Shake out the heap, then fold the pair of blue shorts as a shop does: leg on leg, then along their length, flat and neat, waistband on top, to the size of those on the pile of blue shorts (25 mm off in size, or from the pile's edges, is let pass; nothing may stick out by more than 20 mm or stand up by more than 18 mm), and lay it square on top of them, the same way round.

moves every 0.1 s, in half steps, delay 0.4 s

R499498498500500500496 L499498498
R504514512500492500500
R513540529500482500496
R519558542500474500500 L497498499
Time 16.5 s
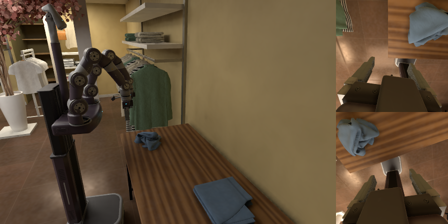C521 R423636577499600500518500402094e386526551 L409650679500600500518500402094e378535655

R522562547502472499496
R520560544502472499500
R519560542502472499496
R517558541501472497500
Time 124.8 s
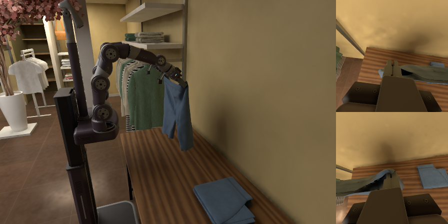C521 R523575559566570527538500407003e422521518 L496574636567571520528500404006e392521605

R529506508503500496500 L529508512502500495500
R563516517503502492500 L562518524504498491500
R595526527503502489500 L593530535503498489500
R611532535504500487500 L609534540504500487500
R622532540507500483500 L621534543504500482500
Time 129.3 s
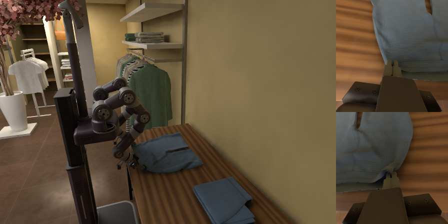C521 R453712534560574529544500410003e457615534 L426712612565574516523500403006e429616611

hold
hold
R500504500500500500508
R500508500500500500519
R497508499
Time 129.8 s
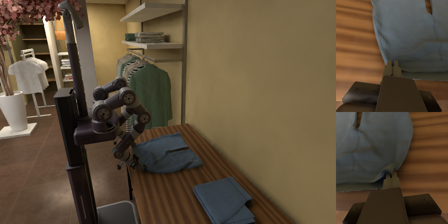C521 R453712534560574529544500410003e457616534 L426712612565574516523500403006e429616612

R495504498
R488502495496500509500
R481500494491500518500
R476498492490500521500
R473496491490500521500
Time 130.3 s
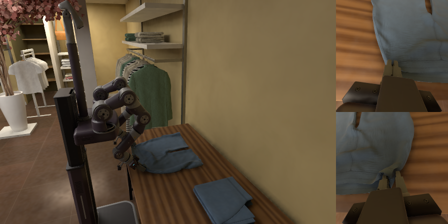C521 R453714534560574529544500410022e457617533 L426712612565574516523500403006e429616612

R478496493488500524500
R484496495487500527500
R488492495485500528500
R490488494486500530500
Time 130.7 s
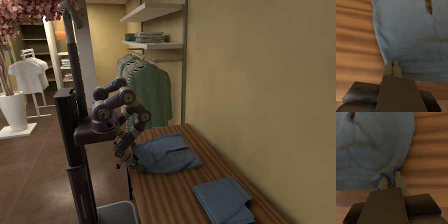C521 R449714532551582525544500410022e458611536 L426712612565574516523500403006e429616611

R490488494486500530500
R491488496485500528500
R503486501487500527500
R518484504487500527500
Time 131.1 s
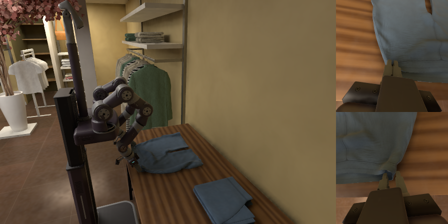C521 R447713531536592517543500410022e461604538 L426712612565574516523500403006e429616611

R533482508487500527500
R540478513488500524500
R545462517491498518500
R547446521494494510500
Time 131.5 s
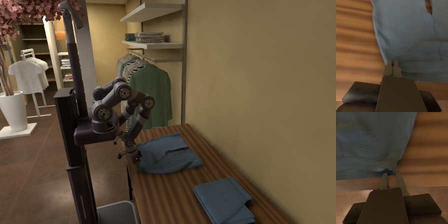C521 R446711531517598508543500410022e464592539 L426712612565574516523500403006e429616611

R547428525497494506500
R543418527497494504500
R533424524497494504500
R520438521498496505500
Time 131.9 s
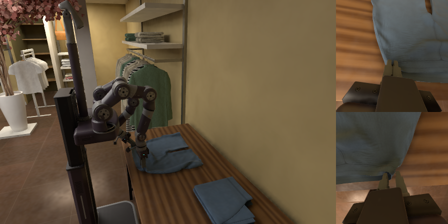C521 R455704534499600499544500410022e466576539 L426712612565574516523500403006e429616611

R514446518498496505500
R512442519498498501500
R508430523498504501500
R503420528500508500500
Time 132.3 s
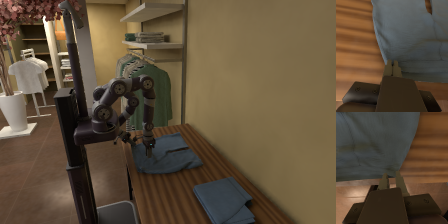C521 R462690539496600498548500412022e463563539 L426712612565574516523500403006e429616611

R502418530500508500500
R501418533500508500500
R501418536500508500500
R501418536500508500500
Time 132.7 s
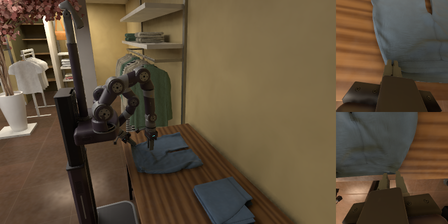C521 R465677543494600497548500412022e457551538 L426712612565574516523500403006e429616611

R499416537501510502500
R496416540501510502500
R495416543500508500500
R495416543500508500500
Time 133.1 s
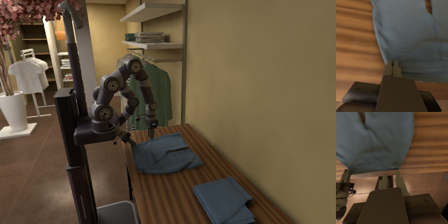C521 R466660550494600497543500410022e445539537 L426712612565574516523500403006e429616611

R494416544501508502500
R493434535501506502500
R496468518
R498492505500502500500
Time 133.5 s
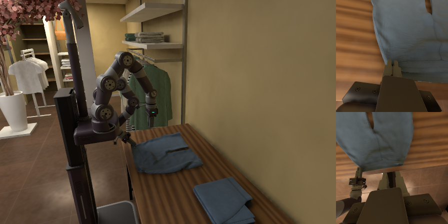C521 R465642559494600497537500407022e435530534 L426712612565574516523500403006e429616611

hold
R497500499
hold
hold
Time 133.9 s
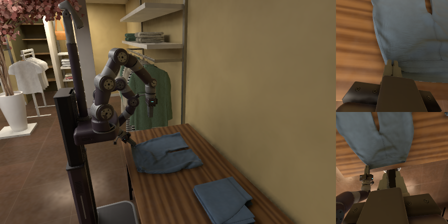C521 R464629565494600497533500406022e429526532 L426712612565574516523500403006e429616611

R528520488501500497503
R559540479502500495506
R574550473503500494500
R576550472503500494503
R574550473503500492500
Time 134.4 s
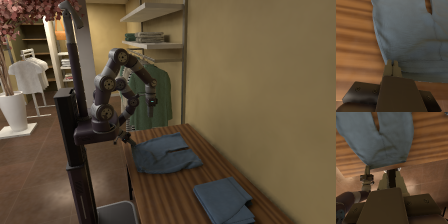C521 R464629566494600497533500405022e429526532 L426712612565574516523500403006e429616612

R572548474503500492503
R572548474503500492500
R574548473503500492503
R574550473503500492500
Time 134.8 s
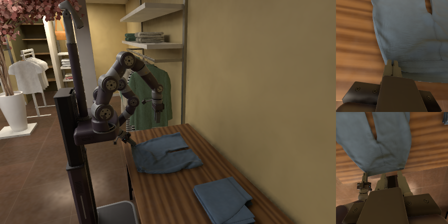C521 R478639561497600499532500405031e440532534 L426712612565574516523500403006e429616612

R574550473502500490504
R572548474
R572548474503500492503
R572548474503500492500
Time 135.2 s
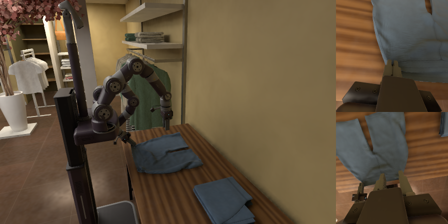C521 R494649556501600501532501405037e452540534 L426712612565574516523500403006e429616611

R574548473502500490503
R574548473502500490500
R574548473503500492503
R572548474503500492500
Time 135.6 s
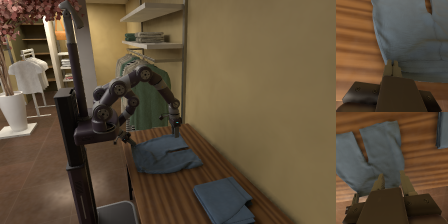C521 R509660551505600502532501405044e463551532 L426712612565574516523500403006e429616611

R568546476503500492500
R541528483
R515508494500500496500
hold
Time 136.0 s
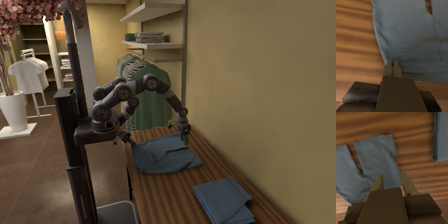C521 R525670545510599504533501405050e473564529 L426712612565574516523500403006e429616611

hold
hold
hold
R512528505501500497500
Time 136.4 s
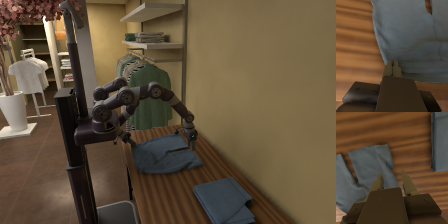C521 R535677542513599505533501405050e477573527 L426712612565574516523500403006e429616611

R522558511501500497497
R523570515500500496500
R523566515501500493500
R520562512503500492500
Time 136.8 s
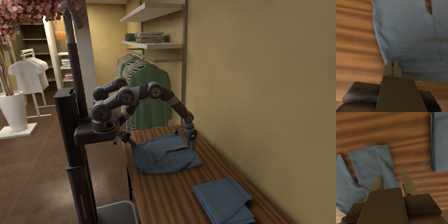C521 R535677542513599505533500405050e477573527 L426712612565574516523500403006e429616611

R516560510
R511556508502500495500
R505554506502500495500
R504552503
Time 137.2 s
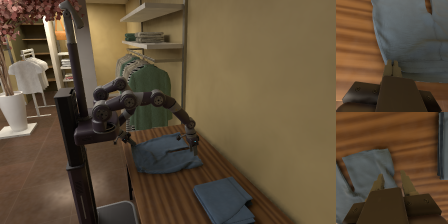C521 R540690545516599505532500405047e481587529 L426712612565574516523500403006e429616611

R500550500
R498546501
R498538501
R498522501
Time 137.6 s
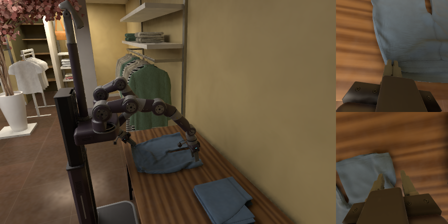C521 R543704547519598506532500405047e481603529 L426712612565574516523500403006e429616611

R497508499
hold
hold
R497504499
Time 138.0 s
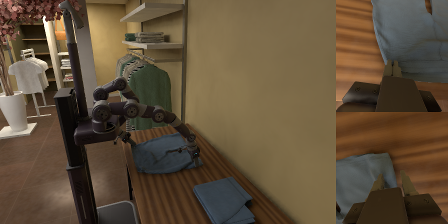C521 R543713547519598507532500405047e481611529 L426712612565574516523500403006e429616611

R497510499
R497514499
R498510501
R496506500
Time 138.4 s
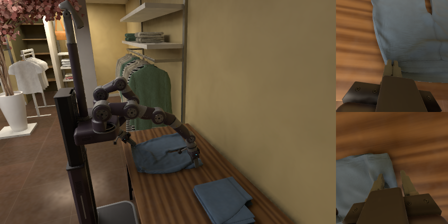C521 R543714547519598507532500405047e480613529 L426712612565574516523500403006e429616611

hold
hold
hold
hold
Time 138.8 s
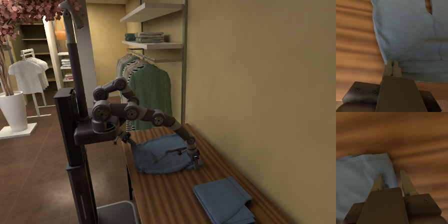C521 R543717547519598507532500405047e480617529 L426712612565574516523500403006e429616611

R498500501
R498502501
hold
R499502498499500498497
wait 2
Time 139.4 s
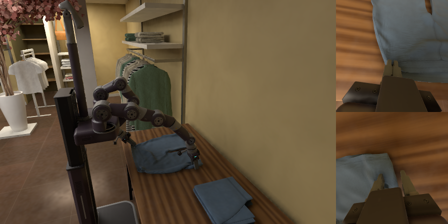C521 R543717547519598507532500405047e480617529 L426712612565574516523500403006e429616611

R497498499500500500497
hold
R497500499500500500497
hold
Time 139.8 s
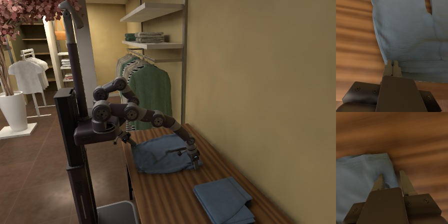C521 R543718547520598507532500405044e480618529 L426712612565574516523500403006e429616611

R497498499500500500497
hold
R497500499500500500497
hold
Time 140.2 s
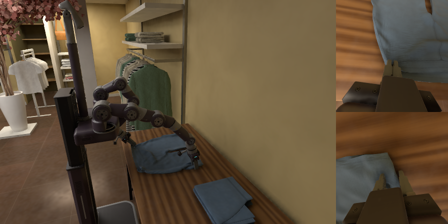C521 R543718547520598507532500405038e480618529 L426712612565574516523500403006e429616611

R498500501499500498497
hold
hold
R499502498500500500497
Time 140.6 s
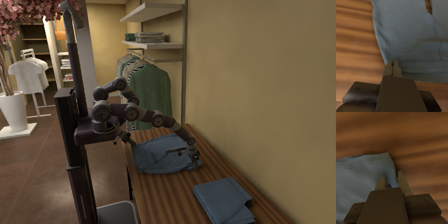C521 R543718547519598507532500405032e480618529 L426712612565574516523500403006e429616611

hold
R499500498500500500497
hold
R497502499500500500497
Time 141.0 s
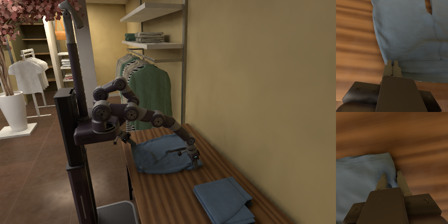C521 R543718547520598507532500405027e479618529 L426712612565574516523500403006e429616611

hold
R497502499499500498497
hold
R497502499500500500497
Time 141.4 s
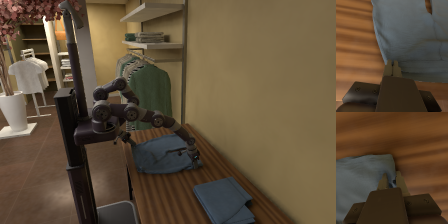C521 R543718547519598507533500405021e479618529 L426712612565574516523500403006e429616611

hold
R498502496500500500497
hold
R497502499500500500497
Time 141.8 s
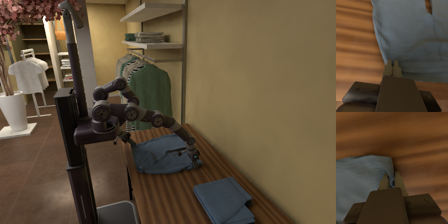C521 R543718547520598507533500405016e479618529 L426712612565574516523500403006e429616611

hold
R497502499499500498497
hold
R497502499500500500497
